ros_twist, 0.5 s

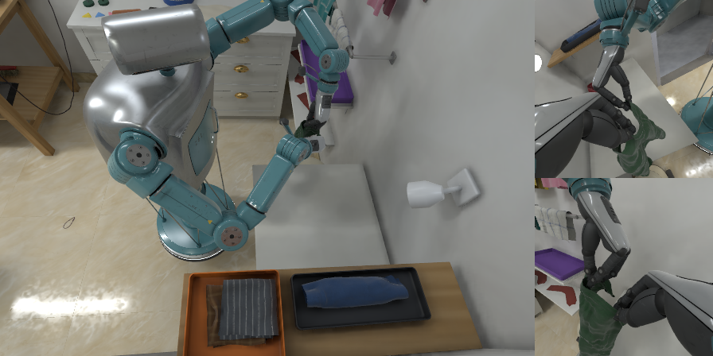R 481 77 317, -23 50 -84, 91 42 0, 0, tips 16 41 125, 22 51 126, 4 48 125. L 472 151 348, -28 16 -95, -42 87 27, 0, tips 16 -45 124, 25 -50 126, 4 -47 126. Base. Camera 427 -540 1079, -5 51 -86, 97 23 8

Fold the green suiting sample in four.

right_twist: {linear: {x: 0.005, y: 0.002, z: 0.019}, angular: {x: -0.23, y: 0.01, z: 0.09}}
right_gripper: {position: 0.000}
right_thumb: {thumb_x: 0.000, thumb_y: 0.000, thumb_z: 0.000}
right_index: {index_x: 0.000, index_y: 0.000, index_z: 0.000}
right_middle: {middle_x: 0.000, middle_y: 0.000, middle_z: 0.000}
left_twist: {linear: {x: -0.002, y: 0.008, z: -0.006}, angular: {x: -0.13, y: 0.12, z: 0.57}}
left_gripper: {position: 0.000}
left_thumb: {thumb_x: 0.000, thumb_y: 0.000, thumb_z: 0.000}
left_index: {index_x: 0.000, index_y: 0.000, index_z: 0.000}
left_middle: {middle_x: 0.000, middle_y: 0.000, middle_z: 0.000}
cmd_vel: {linear: {x: 0.000, y: 0.000}, angular: {z: 0.000}}
